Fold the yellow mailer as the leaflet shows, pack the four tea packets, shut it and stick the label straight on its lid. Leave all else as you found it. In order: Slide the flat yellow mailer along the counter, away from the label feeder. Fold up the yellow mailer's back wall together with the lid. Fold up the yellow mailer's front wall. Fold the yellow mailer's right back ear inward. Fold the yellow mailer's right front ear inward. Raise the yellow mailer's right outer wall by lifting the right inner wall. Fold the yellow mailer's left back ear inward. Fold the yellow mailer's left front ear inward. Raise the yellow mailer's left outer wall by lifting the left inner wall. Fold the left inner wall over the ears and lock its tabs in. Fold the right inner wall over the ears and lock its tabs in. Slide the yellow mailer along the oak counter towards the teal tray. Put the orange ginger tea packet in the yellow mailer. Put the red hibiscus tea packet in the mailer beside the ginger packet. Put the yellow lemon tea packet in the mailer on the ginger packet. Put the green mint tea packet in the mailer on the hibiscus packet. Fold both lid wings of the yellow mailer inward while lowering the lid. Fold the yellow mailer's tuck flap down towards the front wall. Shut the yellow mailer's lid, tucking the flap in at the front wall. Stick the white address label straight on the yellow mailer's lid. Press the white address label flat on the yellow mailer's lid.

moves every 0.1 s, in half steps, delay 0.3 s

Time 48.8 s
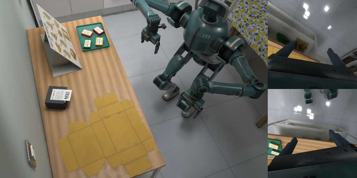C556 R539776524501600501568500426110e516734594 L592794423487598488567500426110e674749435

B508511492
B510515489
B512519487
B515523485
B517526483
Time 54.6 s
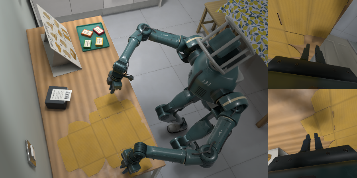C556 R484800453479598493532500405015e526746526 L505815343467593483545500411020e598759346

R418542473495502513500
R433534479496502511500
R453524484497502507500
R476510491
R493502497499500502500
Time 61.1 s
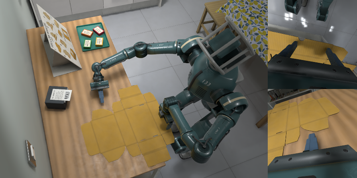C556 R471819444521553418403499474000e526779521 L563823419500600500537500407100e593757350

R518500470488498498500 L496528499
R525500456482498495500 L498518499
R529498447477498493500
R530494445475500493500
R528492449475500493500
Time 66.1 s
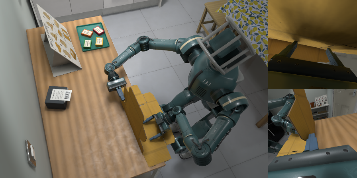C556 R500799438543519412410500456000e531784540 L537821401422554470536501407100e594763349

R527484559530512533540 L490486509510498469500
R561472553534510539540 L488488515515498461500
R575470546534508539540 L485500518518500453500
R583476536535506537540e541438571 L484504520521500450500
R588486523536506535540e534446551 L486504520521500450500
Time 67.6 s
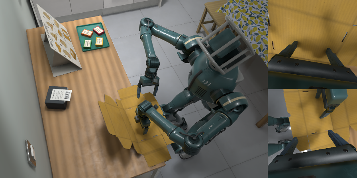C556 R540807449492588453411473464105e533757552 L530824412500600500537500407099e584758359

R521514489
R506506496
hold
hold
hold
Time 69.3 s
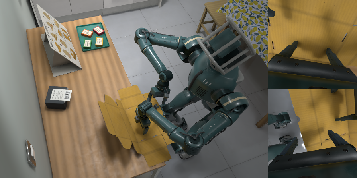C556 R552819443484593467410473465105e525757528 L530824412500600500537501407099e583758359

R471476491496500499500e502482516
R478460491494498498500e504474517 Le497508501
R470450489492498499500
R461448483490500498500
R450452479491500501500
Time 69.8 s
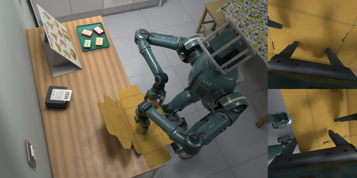C556 R547821442486593466411473464107e525759528 L529824412500600500537500407099e583758359

R439456475489500500500
R433472474489500500500
R433488474489498500500
R436504478489498500500
R439516479492500499500
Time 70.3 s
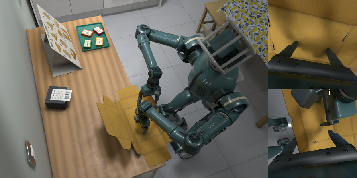C556 R537809437490590459411473464106e526755533 L529824412499600500537501407099e583757360

R451524483496500500500
R463522486
R477514493
R488506498
R505496504500502504500e502484501
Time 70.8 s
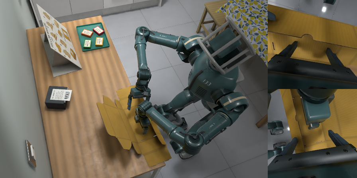C556 R524811432492588452411472464106e526759534 L529824412499600500537501407099e583757360

R525486512502502505500
R555486523507502505500
R574488530509502504500
R567466526504500501500
R550444526496494499460
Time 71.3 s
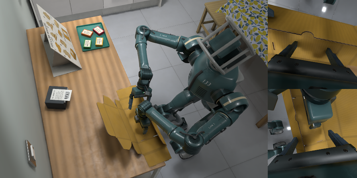C556 R526810433490588453411471465105e526757534 L529824412499600500537501407099e583757360

R515452538493476497460
R482474553492458499460
R462490560494448500460
R456498560496444500460
R452504559495444502460
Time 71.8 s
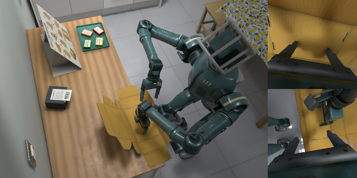C556 R540799443495588452416470455092e529752541 L529824412499600500537501407099e583757360

R445512554492448505460
R431526540486454510460e516522525
R419540527482462514460
R413548516479470516460
R414548508479474516466
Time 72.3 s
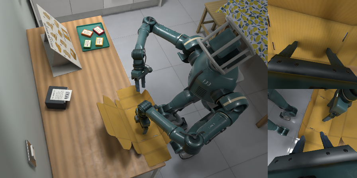C556 R527799459517584448448463423047e537760559 L529824412499600500537501407099e583757360

R414548495484480515500
R412548484489488513500
R413546471492494510500
R421542466495498509500
R435534469497500507500
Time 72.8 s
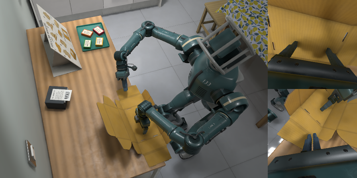C556 R504811461520576438473443422002e536769558 L529824412499600500537501407099e583757360

R453524478
R475514488499500502500
R491506495499500502500
hold
hold
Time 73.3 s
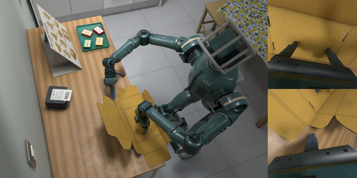C556 R487820454517574435478439424000e530775544 L529824412499600500537501407099e583757360

R503506480500498500500
R509508460498494499500
R522510455497488501500e494502476
R536508462496486505500e497500490
R551502483497484514500
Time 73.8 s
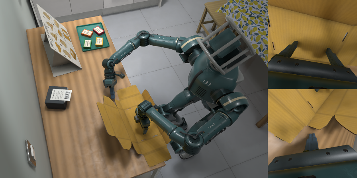C556 R487820451517574435479438424000e529775542 L529824412499600500537501407099e583757360

R563496498496480522500
R570496490499478530500
R566494478502478533500
R555494461507478533500
R543488454508480531500
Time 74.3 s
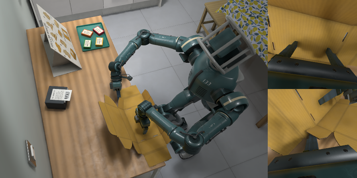C556 R499819447517574435499434425000e530775545 L529824412499600500537500407099e583757360

R531494446507484522500
R518504443506486513500
R505512448502492505500
R499514457
R497510475
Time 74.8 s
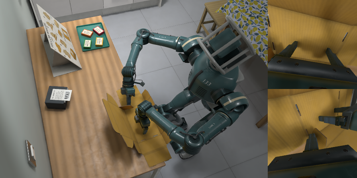C556 R512816436507580441530442424000e529771542 L529824412499600500537501407099e583757360

R495504496e499496497
R497498520e504492519
R496494544e511492545
R496500567
R498510585
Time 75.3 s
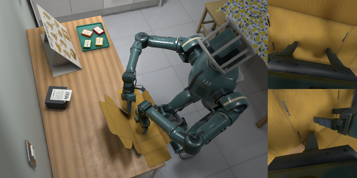C556 R513818429508581442532442425000e526771534 L529824412499600500537501407099e583757360

R506516592501504496500
R516516594502508494500
R530514591504510491500
R543510585504512489500
R557508575504510491500
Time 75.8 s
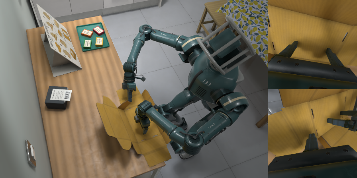C556 R514819450507581441530442424000e533771551 L529824412499600500537501407099e583757360

R569508561502506494500
R580508543
R582508521502498501500e535486532
R555508478500490504500e493494495
R520506443499484508500e457510460
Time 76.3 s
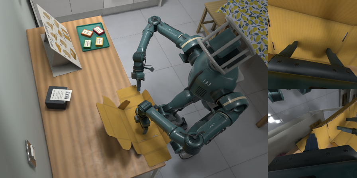C556 R529821471507581442520442421000e548769572 L529824412499600500537501407099e583757360

R480502441500484506500e448512446
R450498451501486503500
R442494454501490498500
R449492448501494492500
R466490438502494490500
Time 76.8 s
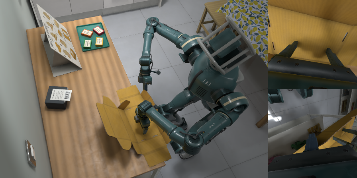C556 R536821463509582443531444423000e545769569 L529824412499600500537501407099e583757360

R486490430503494493500
R507494432503494493500
R524502438503496493500
R531508452
R532510467499498497500
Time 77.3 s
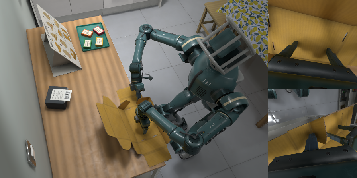C556 R528819447518582446533443425000e533771552 L529824412499600500537501407099e583757360

R519508484e496500488
Re499496497
hold
hold
hold
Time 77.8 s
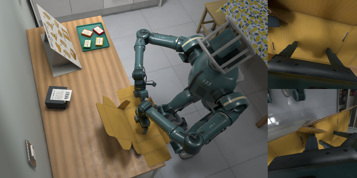C556 R535820438522582447533442425000e529772542 L529824412499600500537501407099e583757360

hold
R498504499
hold
R498504499
hold
R498504499
hold
R493502506
R477498521503502499500
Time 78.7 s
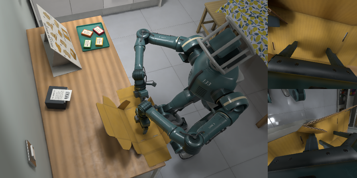C556 R535820438522582447532442425000e529771542 L529824412499600500537501407099e583757360

R462496539503504499500
R451498562502508494500
R449502583502514490500
R457502595502518490500
R468500601499520491500
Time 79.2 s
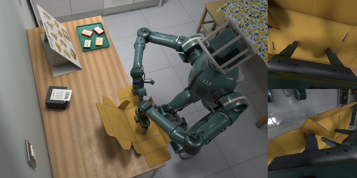C556 R531819443521582447531443424000e530771546 L529824412499600500537501407099e583757360

R476494602497522492500
R483496601494520493500
R483508601491514501500
R484524592488508508500
R488542564490502509500
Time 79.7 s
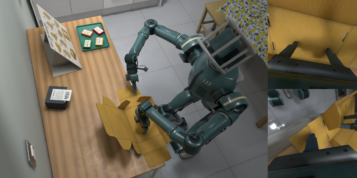C556 R521818469519580443513440421000e543770567 L529824412499600500537501407099e583757360

R496556533493500508500
R502558501
R507548477
R512528464e477506483
R512510464
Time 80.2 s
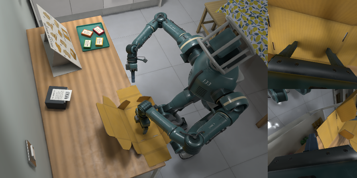C556 R518826489510575434511434426000e559769581 L529824412499600500537501407099e583757360

R505502481
hold
R498502499
hold
hold
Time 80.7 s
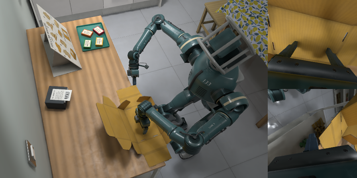C556 R521832482510575434511434426000e555770579 L529824412499600500537501407099e583757360

hold
R496496499
R496478499
R497458497
R497442492
R494434483
R491432469
R485434454501500498500
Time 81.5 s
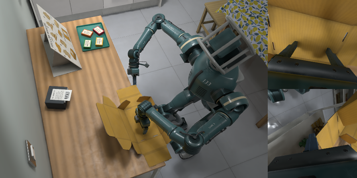C556 R521827482510575434511434426000e556769579 L529824412499600500537501407099e583757360

R481442443501500496500
R475448437505500493500
R472458434508500490500e437486435
R477464431512500492500
R493466429513496501500
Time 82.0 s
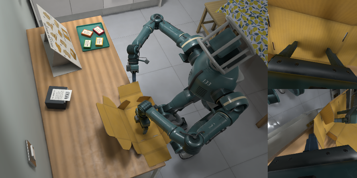C556 R518809473511575435511434425000e550767574 L529824412499600500537501407099e583757360

R508470428512492509500
R518478430510488512500
R520488435510488514500
R519494445508490512500
R514498458505492508500
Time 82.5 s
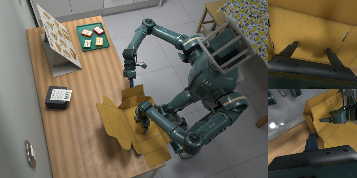C556 R516798455514582444512442419000e534762555 L529824412499600500537500407099e583757360

R507500477
R498502499
R493502525500504496500
R489504551500508494500e519500546
R482508576502514490500e530500563
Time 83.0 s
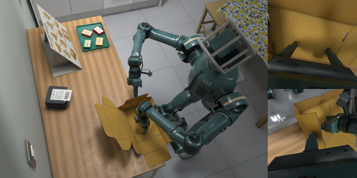C556 R521796442510586451525450417000e529759543 L529824412499600500537501407099e583757360

R475508589502520488500e537506572
R468498589504520489500e538500564
R471484570511520489500e524488537 L504528500
R485462516519524488500 L504508500499500497500
R499446463526528488500 L505484498499498497460
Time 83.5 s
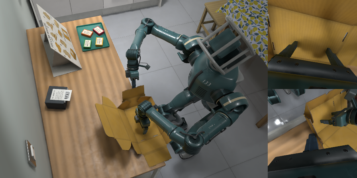C556 R518797456511586450515449415000e535760556 L529824412499600500537501407099e583757360

R512446434529532485500 L508452495498496499460
R518460425527536485540 L509424493500496500460
R516484431522544487540 L515408489500498500460
R513502439519552488540 L522406476504498501460
R511514449514554490540 L530426456512492502460
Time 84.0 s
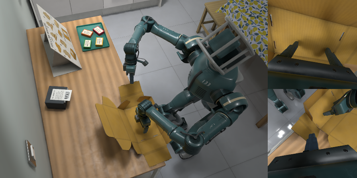C556 R515786459510593464485466407000e532751549 L530819411500600500539500408089e584755359

R508520450512554492540e495478447 L534454434522484504460e576494435
R510522452512554492540 L532482420529478507460
R510522452514556492540 L532498411535474509460
R509526454514556492536 L532506410538474508465
R510534457511550494500 L525510411538474508500
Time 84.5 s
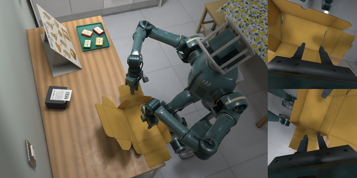C556 R518786443507597477441486420035e528743529 L536798401498600509545509411044e597747349

R508560467508540495500 L509524414540472509500
R504582478506528496500 L492542420542472507500
R500598489 L472556427542474507500
R499598497 L453562437536476507500
R500588500e494536498 L433562451521482506500e462528509
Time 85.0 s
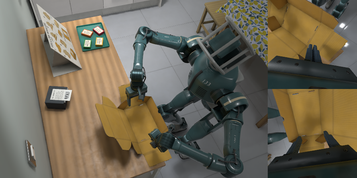C556 R521794432505599486412497453076e527743514 L543799379485591537561538431004e625758334

R500574500 L426554463509490505500
R500554500 L435542473500494504500
R500538500 L457530484
R500532500 L479514494497498501500
R499534502
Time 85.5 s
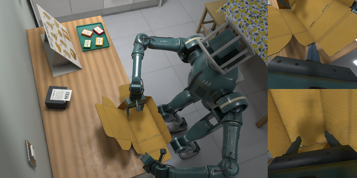C556 R521820430505599487408500461080e525753511 L530816360469574559569560461000e622768335

R499536502
L498502499500500500500
L496502499
hold
L495504507
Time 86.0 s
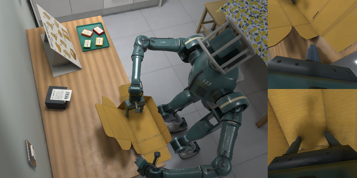C556 R521824430506599487408500461080e525756510 L524819358467575558569561462000e617770337

L487506527502504501500
L489508545501508503500
L509506555497514507500
L530502556493518512500
L545494556486522520500
L547494567478526524500
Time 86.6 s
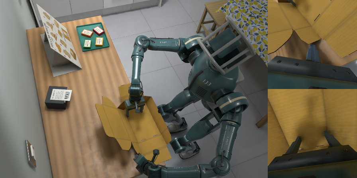C556 R521824430506599487408501461080e525756510 L523820362467574559568562461000e615771337

L528492579472526523500e524480492
L503494587469526518500e487476501
L482496576475522514500
L470502561485516507500
L465510547490510503500
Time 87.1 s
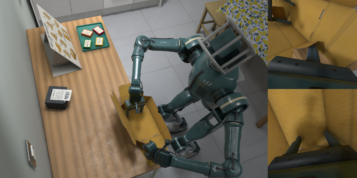C556 R521824430506599488408501461080e525756510 L533816378463576553545564438000e626768334

L469514531
L482512514
L496504499
L514496480
L532496465
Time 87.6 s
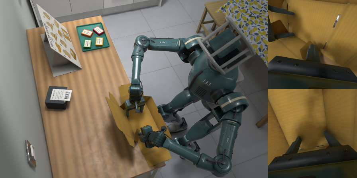C556 R521824430506599487408501461080e525756510 L526817394464581546532557424000e614766337

L550502448
L561510440503498499500
L571516442503496497500
L579518451503492493500
L585512462504488491500
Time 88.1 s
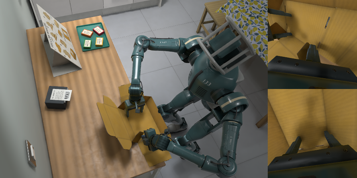C556 R521824430506599487408501461080e525756510 L533816388464581546532557424000e622766335

L591508475506488489500
L593506493505490491500
L592506512502494494500
L587506531
L564506546499504502500
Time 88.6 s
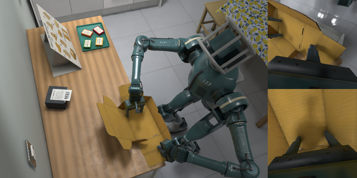C556 R521824430506599487408501461080e525756510 L553819376464581545540557428000e648766332

L515508557496512505500
L468506550493516506500
L441502520497516503500
L429498494500512500500e424504486
L426494491501510496500e420500491
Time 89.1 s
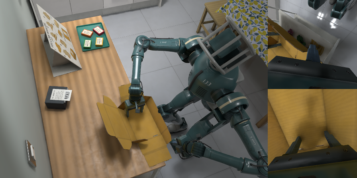C556 R521824430506599487408501461080e525756510 L575820383464582545542557429000e664764335

L428490503502508494500e416498496
L435490520505506493500e418502501
L443490538505506491500
L460496553504506491500
L477504560503504493500
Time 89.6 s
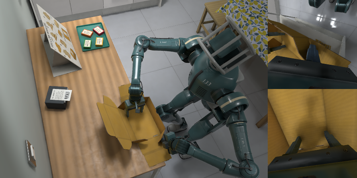C556 R521824430506599487408501461080e525756510 L557819388470582549532557424000e642766332

L491510552
L499510542
L500508522
hold
hold
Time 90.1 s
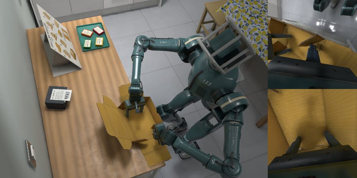C556 R521824430506599487408501461080e525756510 L548818402478582553532557424000e625767334

hold
hold
hold
L495506496
hold
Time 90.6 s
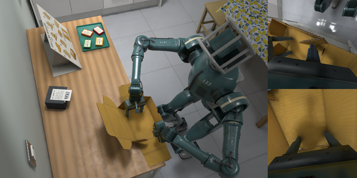C556 R521824430506599487408501461080e525756510 L549819405477582553532557425000e624767334

hold
L497502497
L497498475
L500496451501498498500
L509498426502494494500
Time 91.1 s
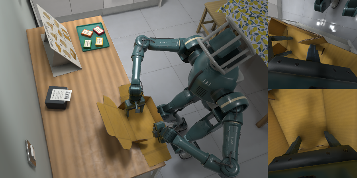C556 R521824430506599487408501461080e525756510 L548819404477582553532557425000e624767334

L518502408505488491500
L530502404507482492500
L543500405507478494500
L548496409508478497500
L552496413509480499500
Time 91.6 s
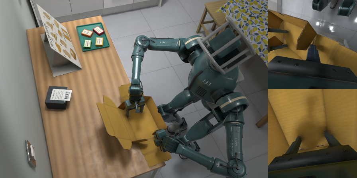C556 R521824430506599487408501461080e525756510 L551818389478582553538558427000e633767333

L554504414506484507500
L551518421503490514500
L539540442501496513500
L523556468498500510500
L503556497498500506500
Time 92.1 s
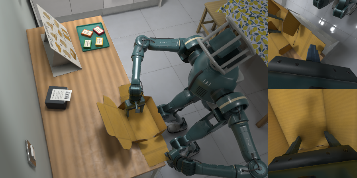C556 R521824430506599487408501461080e525756510 L565818364468578554550562440000e657765334

L491550518
L483532532
L482514536
L490504522
L495502507
